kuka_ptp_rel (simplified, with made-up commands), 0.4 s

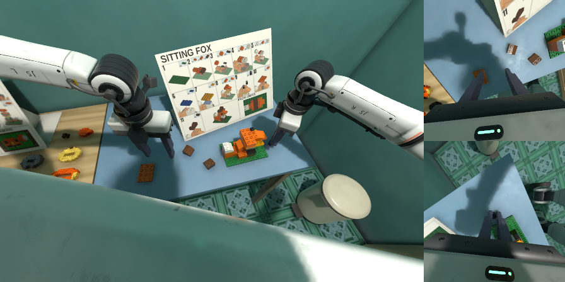R joints 69 31 -75 90 -108 93 -20, 493 -147 33, 0 0 -100, -97 24 0, 13. L joints 112 56 -121 132 -90 72 82, 330 220 88, 0 0 -100, 15 -99 0, 64. Torso joints 313. Head 12 57. Camera 138 15 509, 53 11 -84, 21 -98 0

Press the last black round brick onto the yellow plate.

R: PTP_REL {A1 0.81, A2 0.57, A3 0.62, A4 1.80, A5 0.87, A6 1.41, A7 1.54}
R: GRIP(0.0)
L: PTP_REL {A1 0.02, A2 0.04, A3 0.00, A4 0.08, A5 -0.04, A6 0.01, A7 0.05}
